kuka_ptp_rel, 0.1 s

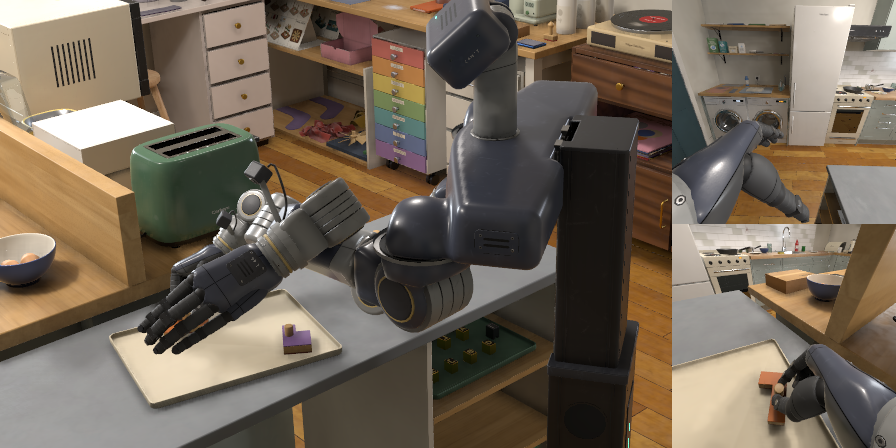R joints 0 43 21 61 27 -75 -12, 651 -167 38, -3 56 -83, 100 5 0, 5, tips 15 31 125, 16 59 126, 7 44 74, -10 40 66, -21 39 60. L joints -28 90 39 141 -70 -99 -15, 355 374 361, 68 1 -74, -23 -95 -22, 96, tips 15 12 123, 21 -106 124, 4 -106 125, -13 -107 122, -28 -104 102. Torso joints 599. Base. Camera -271 1467 1038, 32 -85 -41, -94 -33 -5

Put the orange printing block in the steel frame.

R: GRIP(0.0)
R: SET_thumb({thumb_x 0.0, thumb_y 3.9, thumb_z -0.8})
R: SET_index({index_x 1.0, index_y -4.3, index_z -0.9})
R: SET_middle({middle_x 0.0, middle_y 0.0, middle_z -1.0})
R: SET_ring({ring_x 0.0, ring_y 0.0, ring_z -1.0})
R: SET_little({little_x 1.0, little_y -1.0, little_z -2.0})
